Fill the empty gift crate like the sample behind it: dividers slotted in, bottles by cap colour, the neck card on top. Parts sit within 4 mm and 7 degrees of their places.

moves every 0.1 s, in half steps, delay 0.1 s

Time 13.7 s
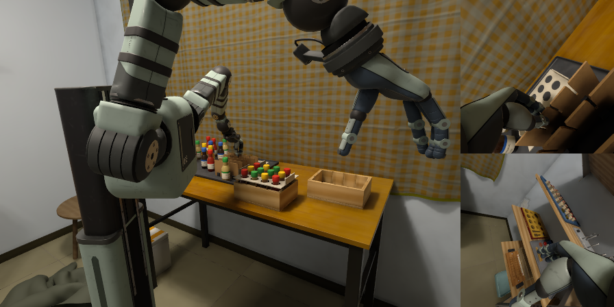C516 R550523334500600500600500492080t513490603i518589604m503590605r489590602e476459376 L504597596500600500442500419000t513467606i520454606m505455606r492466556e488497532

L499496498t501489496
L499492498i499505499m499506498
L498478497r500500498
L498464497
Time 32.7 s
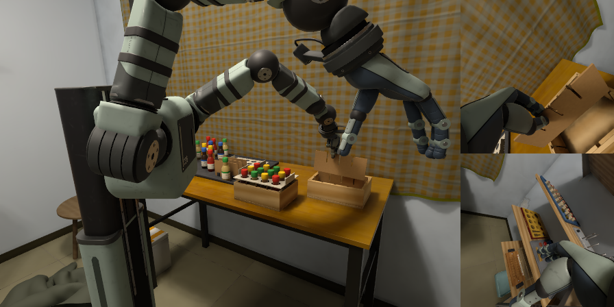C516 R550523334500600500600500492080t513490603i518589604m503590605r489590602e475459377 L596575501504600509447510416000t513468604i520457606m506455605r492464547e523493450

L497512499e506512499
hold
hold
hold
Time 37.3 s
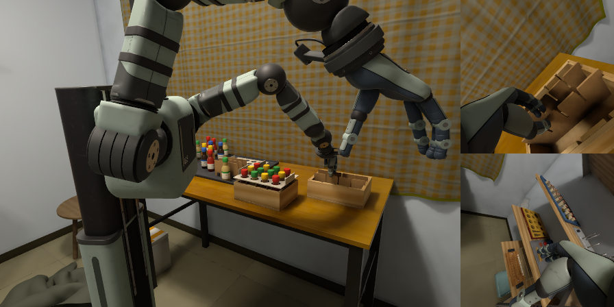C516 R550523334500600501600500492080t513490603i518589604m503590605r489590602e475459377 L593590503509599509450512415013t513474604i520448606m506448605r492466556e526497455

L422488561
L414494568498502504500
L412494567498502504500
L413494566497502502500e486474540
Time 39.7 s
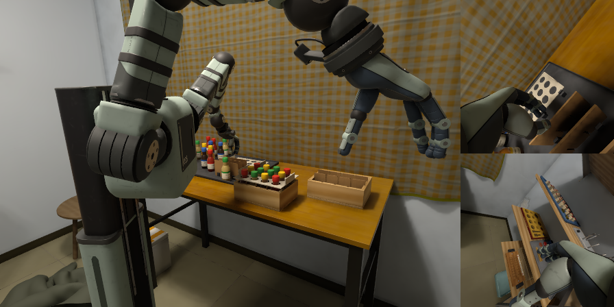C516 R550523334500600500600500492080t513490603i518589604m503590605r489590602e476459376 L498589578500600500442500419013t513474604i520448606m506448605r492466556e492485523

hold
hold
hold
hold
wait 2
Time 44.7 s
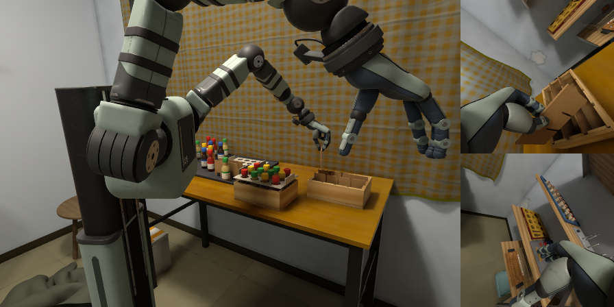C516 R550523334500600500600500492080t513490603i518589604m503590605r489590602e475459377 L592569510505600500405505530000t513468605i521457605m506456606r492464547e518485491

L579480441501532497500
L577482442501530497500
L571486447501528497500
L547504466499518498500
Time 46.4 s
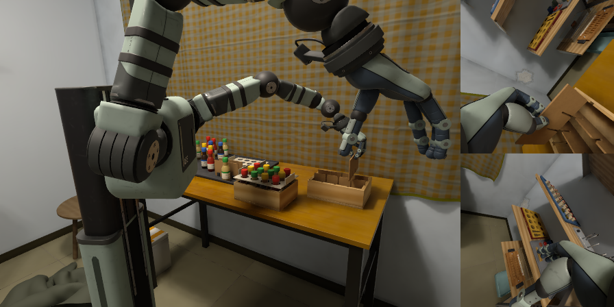C516 R550523334500600501600500492080t513490603i518589604m503590605r489590602e475459377 L613575495505600506417501555000t513468605i521457605m506456606r492464547e528505491

hold
hold
Lt502490497r500499500
hold
hold
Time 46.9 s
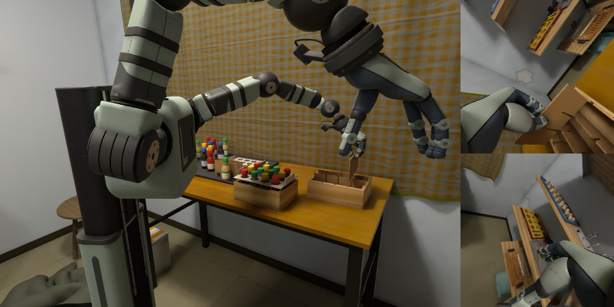C516 R550523334500600500600500492080t513490603i518589604m503590605r489590602e475459377 L613574495506600506416501555000t513468605i521457605m506456606r492464547e528505491

L496506498503500501500
L496514498
L496518498501498502500
L496520498
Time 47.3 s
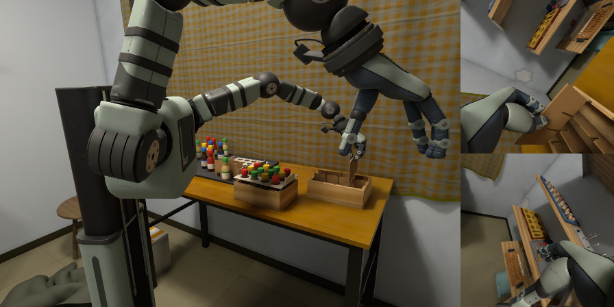C516 R550523334500600500600500492080t513490603i518589604m503590605r489590602e475459377 L613577495505600507416500554000t513468605i521457605m506456606r492463547e529506490

L496518498
L497514499
L496508498
L494504497
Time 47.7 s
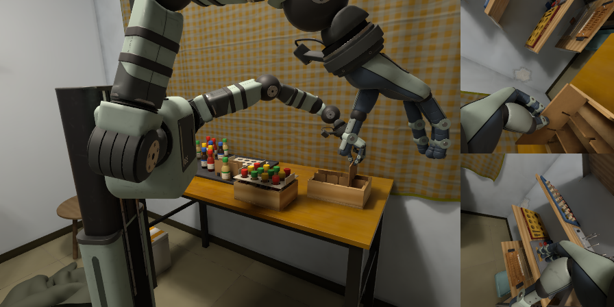C516 R550523334500600500600500492080t513490603i518589604m503590605r489590602e475459377 L613581495504600507416500554000t513468605i521457605m506456606r492463547e530508490

L496502498498500501500
L500504500495500503500
L499510503495500503500
L499512503495500503500
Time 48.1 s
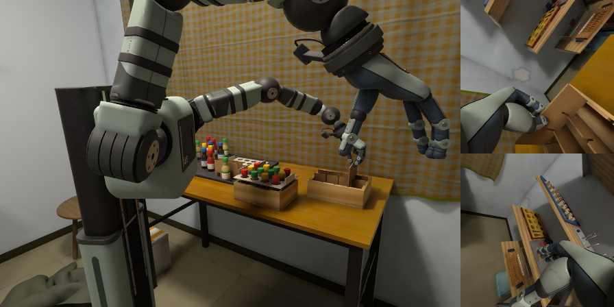C516 R550523334500600500600500492080t513490603i518589604m503590605r489590602e475459377 L613583495503600505416500554000t513468605i521457605m506456606r492463547e530511492

L499510503
L498504501
hold
hold
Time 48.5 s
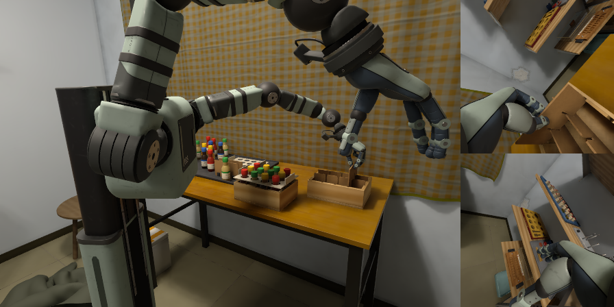C516 R550523334500600500600500492080t513490603i518589604m503590605r489590602e475459377 L613584496502600503416500554000t513468605i521457605m506456606r492463547e530514494

hold
L497498499
hold
hold
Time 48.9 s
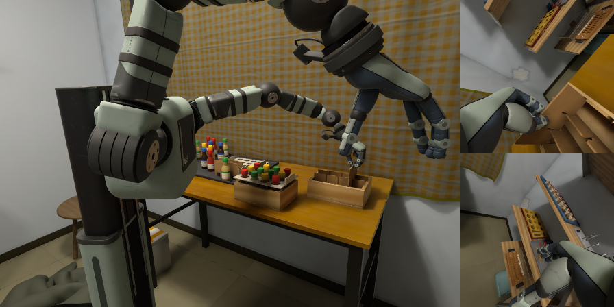C516 R550523334500600500600500492080t513490603i518589604m503590605r489590602e475459377 L613584496502600503416500554000t513468605i521457605m506456606r492463547e530514494

hold
L496512498
L495528499
L496536500
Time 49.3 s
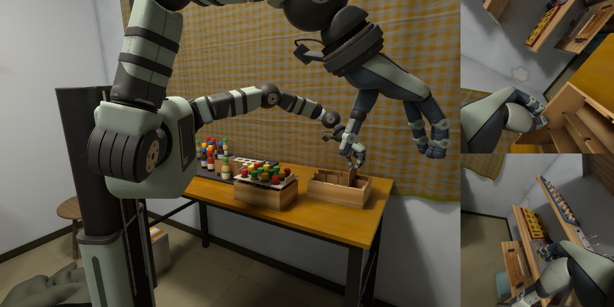C516 R550523334500600500600500492080t513490603i518589604m503590605r489590602e475459377 L613588496502600503416500554000t513468605i521457605m506456606r492463547e530516494

L497538499497500499500
L496532498
L495524499
L496518498
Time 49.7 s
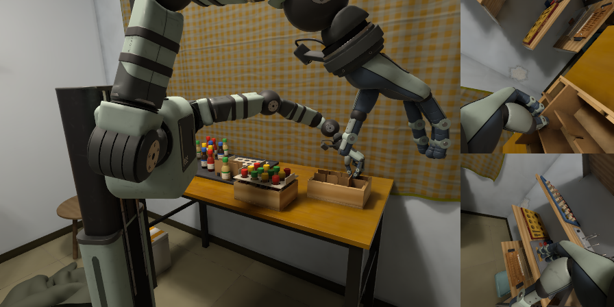C516 R550523334500600500600500492080t513490603i518589604m503590605r489590602e475459377 L613595496502600502416500554000t513468605i521457605m506456606r492463547e531522495

L497514499t501492497i499503499m499503498
L497508499t500497499i499501499m500501499
L496504498t500501500i500499500m500499500
hold
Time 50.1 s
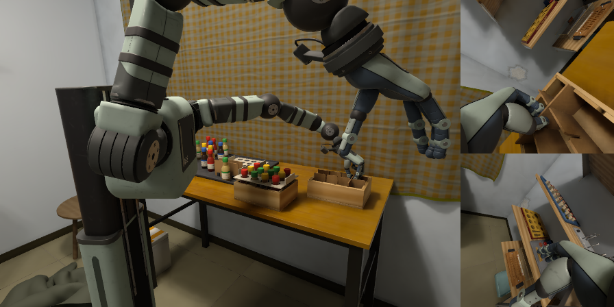C516 R550523334500600500600500492080t513490603i518589604m503590605r489590602e475459377 L613598496502600502416500554000t513469605i521456605m506455606r492463547e531524495

L495500499t500501500i500499500m500499500
Lt500501500i500499500m500499500
Lt500503500i500497500m500497500
Lt500506500i500493500m500493500r500501502
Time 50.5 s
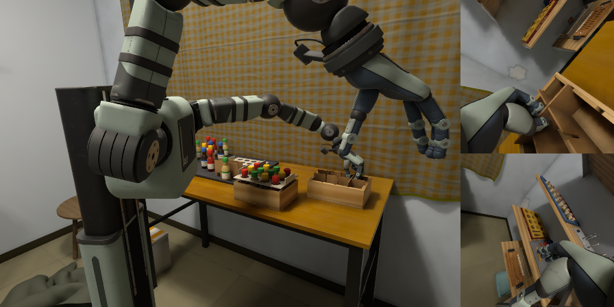C516 R550523334500600500600500492080t513490603i518589604m503590605r489590602e475459377 L613598496502600502416500554004t513470605i521454605m506454606r492463547e531524495

Lt500504500r500502505
Lt500502500r500502505
Lr500502505
Li499499500r500501504
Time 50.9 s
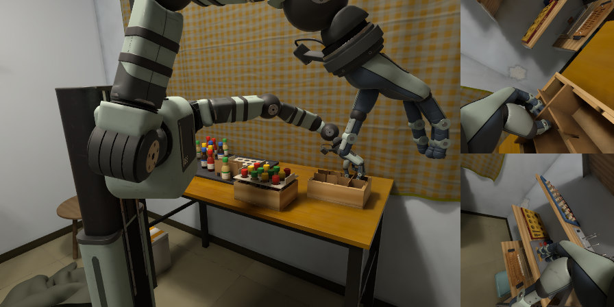C516 R550523334500600500600500492080t513490603i518589604m503590605r489590602e475459377 L613598496502600502416500554014t513474605i521448605m506447606r492466552e531524495

hold
L496488498t500499500r500500502
L496474498
L489462502
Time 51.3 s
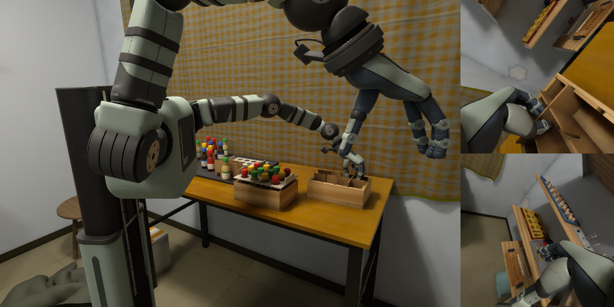C516 R550523334500600500600500492080t513490603i518589604m503590605r489590602e475459377 L613596496502600502416500554014t513474605i520448605m506447606r492466555e531522495

L479456507500494500500
L458462519500486500500e494428478
L430476538501476502500
L412486551501470502500
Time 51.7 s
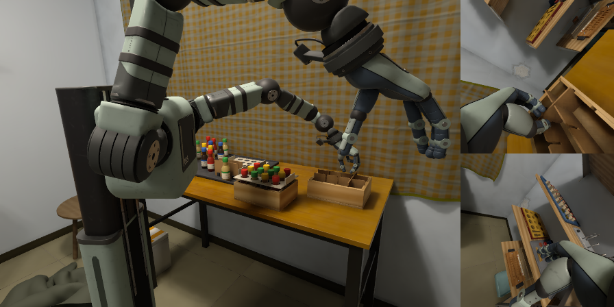C516 R550523334500600500600500492080t513490603i518589604m503590605r489590602e475459377 L604588501501600502411500545013t513473605i520448605m506447606r492466555e529506490

L406490554500468500500
L407492556500468500500
L406492554499468503500
L406492554499468503500
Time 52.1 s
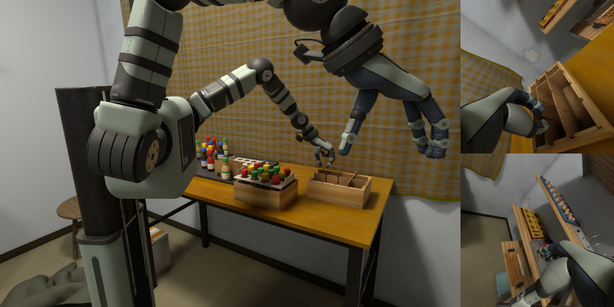C516 R550523334500600500600500492080t513490603i518589604m503590605r489590602e475459377 L584586513501600502402501521013t513473605i520448605m506447606r492466555e522491489

L408490553500468500500
L408490553500468500500
L409490555499468503500
L411490554499468503500e477478513
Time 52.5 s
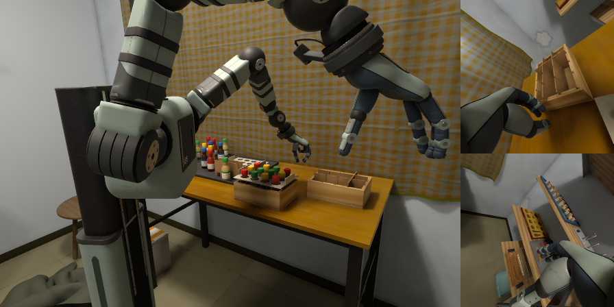C516 R550523334500600500600500492080t513490603i518589604m503590605r489590602e475459377 L564584526501600502400501496013t513473605i520448605m506447606r492466555e516483492

L410490552500468500500e477480513
L410490552500468500500
L409490555498468501500
L409490555498468501500
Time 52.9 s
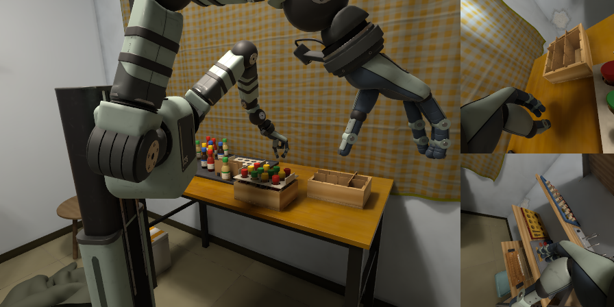C516 R550523334500600500600500492080t513490603i518589604m503590605r489590602e475459377 L544582538500600501404500472013t513473605i520448605m506447606r492466555e509479497

L411490554500468500500
L411490554500468500500e481496520
L410490552500468500500e484500521
L410490552500468500500
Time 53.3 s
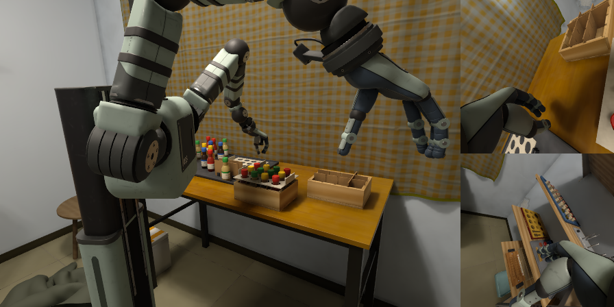C516 R550523334500600500600500492080t513490603i518589604m503590605r489590602e475459376 L525580550500600501414500449013t513473605i520448605m506447606r492466555e503477503

L411490554500468500500
L409490555498468501500
L409490555498468501500
L414494552501468502500
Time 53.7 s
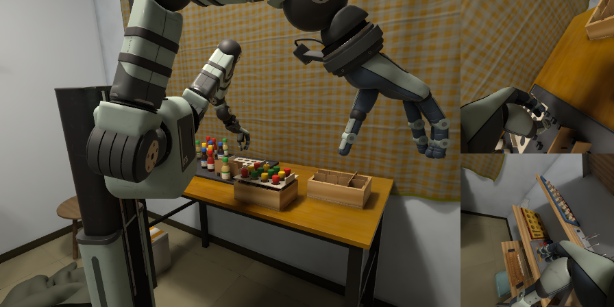C516 R550523334500600500600500492080t513490603i518589604m503590605r489590602e476459376 L505578563500600500429500429013t513473605i520448605m506447606r492466555e496476510

L422500545501470502500
L443512533500480500500
L471524514
L492524502500498500500
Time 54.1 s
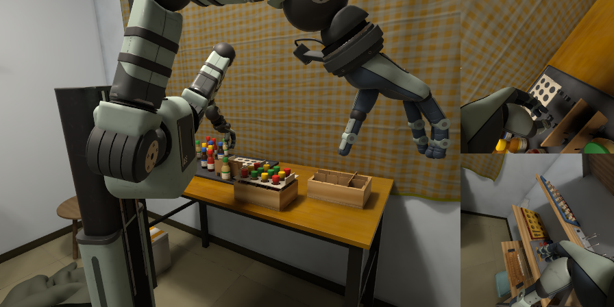C516 R550523334500600500600500492080t513490603i518589604m503590605r489590602e476459376 L493581570500600499441499419013t513473605i520448605m506447606r492466555e492479517

hold
hold
hold
hold
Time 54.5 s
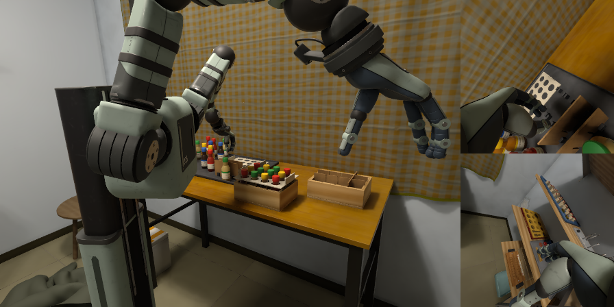C516 R550523334500600500600500492080t513490603i518589604m503590605r489590602e476459376 L493583570499600499441499419013t513473605i520448605m506447606r492466555e492480517

hold
hold
hold
hold
L499512498502500499500
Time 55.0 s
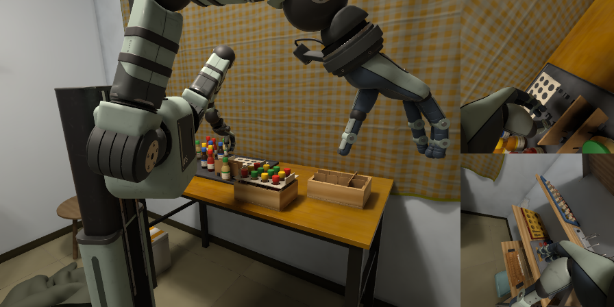C516 R550523334500600500600500492080t513490603i518589604m503590605r489590602e476459376 L493583570499600499441499419013t513473605i520448605m506447606r492466555e492480517

L500528500
L498542501
L498548501
L499540498
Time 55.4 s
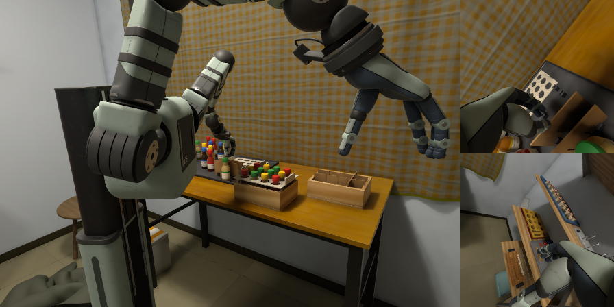C516 R550523334500600500600500492080t513490603i518589604m503590605r489590602e476459376 L493591570500600500441500419013t513473605i520448605m506447606r492466555e492485523

L499530498t500497500i500502500m499503500
L498522497502498499500t500494500i500505500m499506500
L498516497t500494500
L499508498t500494500i500505500m500506500
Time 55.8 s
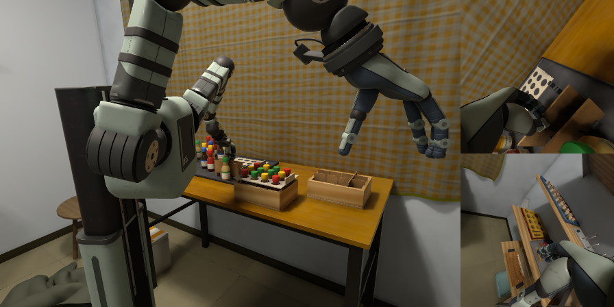C516 R550523334500600500600500492080t513490603i518589604m503590605r489590602e476459376 L493597570500600501442501419005t513469605i520451605m505452606r492466555e491489526

Lt500494500i500505500m500506500
Lt500498500i500505500m500503500
Lt500495498i500502499m500502498
Lt501490496i499502498m500504497r500500499
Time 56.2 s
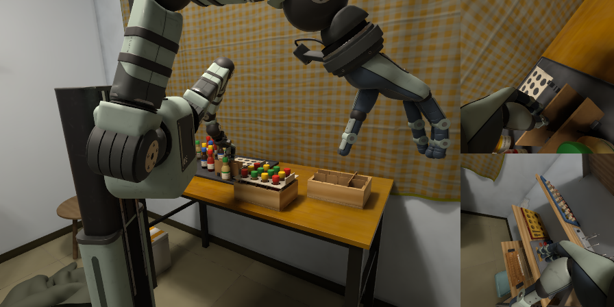C516 R550523334500600500600500492080t513490603i518589604m503590605r489590602e476459376 L493597570500600501442501419000t513468606i520455606m505455606r492466555e491489526

Lt501487495i499503498m500505497r500500497
Lt501489496
L497492499
L496478498t501491497r500500498
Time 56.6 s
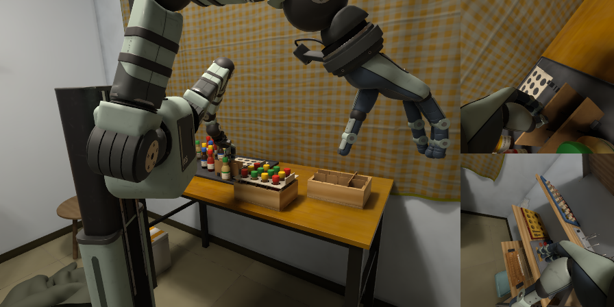C516 R550523334500600500600500492080t513490603i518589604m503590605r489590602e476459376 L493597570500600501442500419000t513466605i520454605m506454606r492466553e491489526

L500466496
L508458491499504498500
L522454483500510500500r500500498
L548464468500522500500
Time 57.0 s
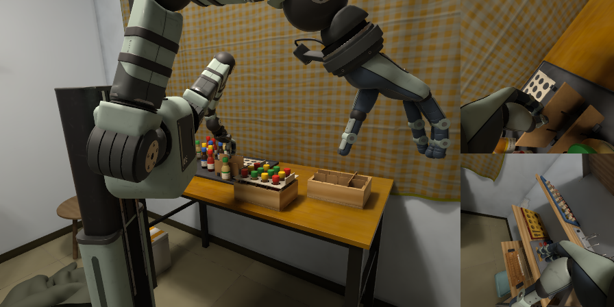C516 R550523334500600500600500492080t513490603i518589604m503590605r489590602e476459376 L496589569500600500439501421000t513466605i520454605m506455606r492466551e493483520

L573476454500530500500
L583480448502534499500r500499498
L585480444501536497500
L585480444501536497500
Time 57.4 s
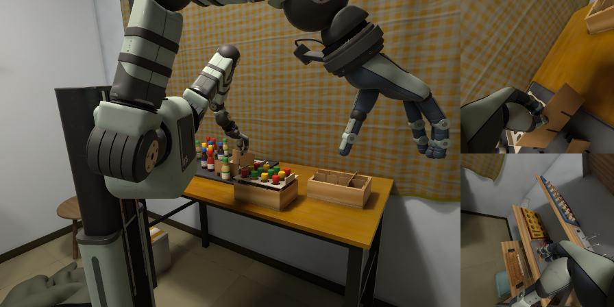C516 R550523334500600500600500492080t513490603i518589604m503590605r489590602e476459376 L514584558501600501421501439000t513466605i520454605m506455606r492466548e498479512

L584480445502534499500
L584480445502534499500r500499499
L585480444499534498500
L585480444499534498500
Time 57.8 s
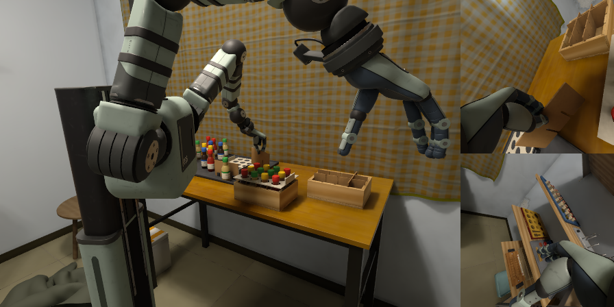C516 R550523334500600500600500492080t513490603i518589604m503590605r489590602e476459377 L533580545502600501408502462000t513466605i520454605m506455606r492465547e503477503

L584480445502536499500
L584480445502536499500
L585480447501534497500
L585478447501534497500
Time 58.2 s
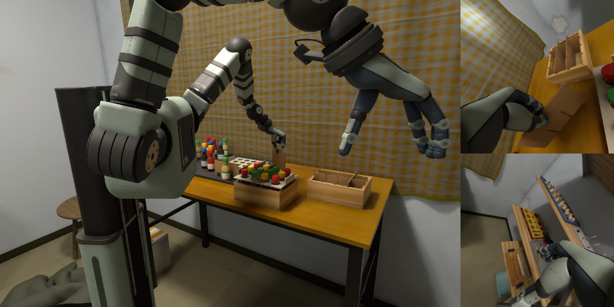C516 R550523334500600500600500492080t513490603i518589604m503590605r489590602e475459377 L550577535502600501401503485000t513466605i520454605m506455606r492464547e507476497

L584478445501534497500
L585480444499534498500
L586480446500534500500
L585480447502536499500
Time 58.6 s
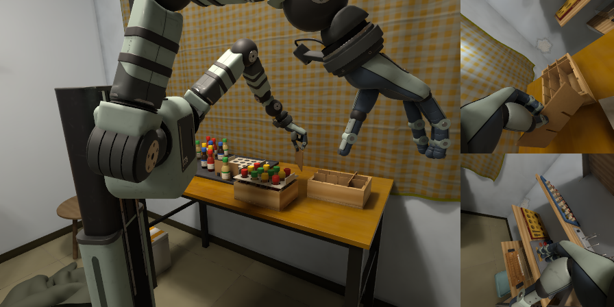C516 R550523334500600500600500492080t513490603i518589604m503590605r489590602e475459377 L572572521503600500401503515000t513466605i520454605m506455606r492464547e512479492

L584480445501536497500
L584480445501534497500
L585478447501534497500
L583480448501534497500
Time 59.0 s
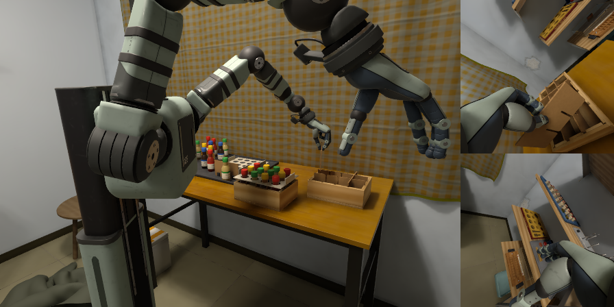C516 R550523334500600500600500492080t513490603i518589604m503590605r489590602e475459377 L592568509504600500409504541000t513466605i520454605m506455606r492464547e518487492

L574486453501530497500
L548504468499520498500
L523522484499508498500
L508528493
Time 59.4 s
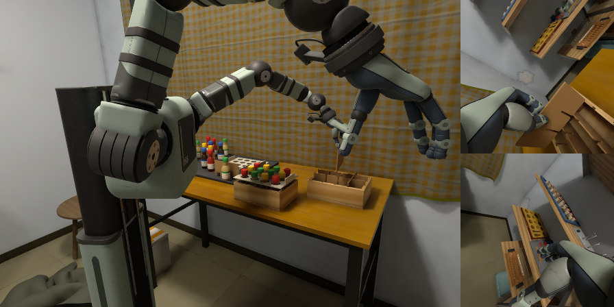C516 R550523334500600500600500492080t513490603i518589604m503590605r489590602e475459377 L603570502504600499417504555000t513466605i520454605m506455606r492464547e524498495

L499524498
L496512498
hold
hold
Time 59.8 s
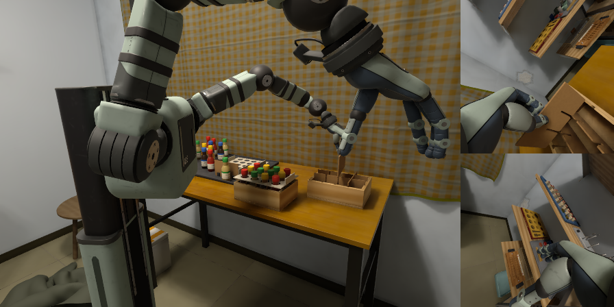C516 R550523334500600500600500492080t513490603i518589604m503590605r489590602e475459377 L604573502505600499417504555000t513466605i520454605m506455606r492464547e525500495

hold
hold
L494502501504510495500
L491506501508516493500
L491504501504512495500
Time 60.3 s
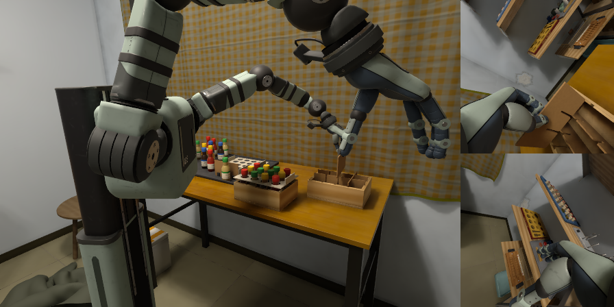C516 R550523334500600500600500492080t513490603i518589604m503590605r489590602e475459377 L603574502508600502420505560000t513466605i520454605m506455606r492464547e525500495

L496500500502504499500
L497498499
hold
hold
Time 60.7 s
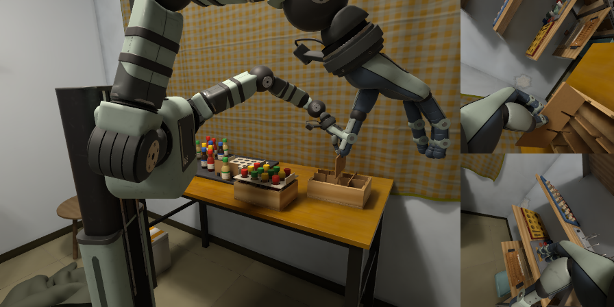C516 R550523334500600500600500492080t513490603i518589604m503590605r489590602e475459377 L603574502508600502421505562000t513466605i520454605m506455606r492464547e525500495

hold
L496504498
L496512498
L496518498
L496520498
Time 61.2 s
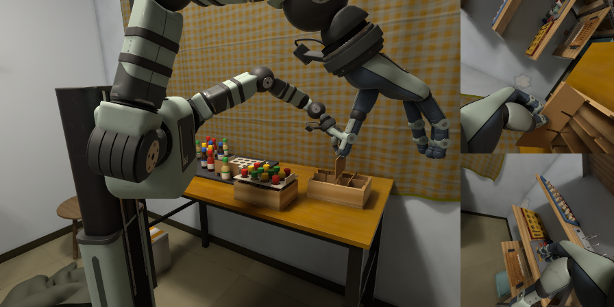C516 R550523334500600500600500492080t513490603i518589604m503590605r489590602e475459377 L603577502508600502421505562000t513466605i520454605m506455606r492464547e525501495

L497518499
L497512499
L496506498
L494504494498498501500
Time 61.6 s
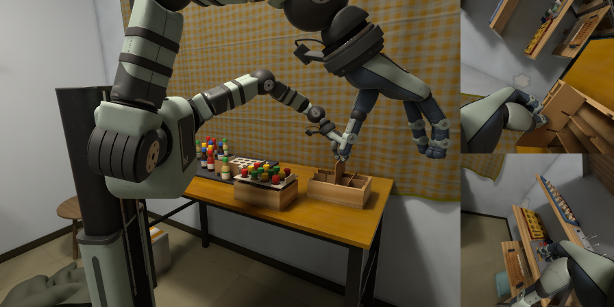C516 R550523334500600500600500492080t513490603i518589604m503590605r489590602e475459377 L602580502508600502421505562000t513466605i520454605m506455606r492464547e526503495

L496504498497498502500
L500504500495500503500
L501508502495500503500
L500510504495500503500
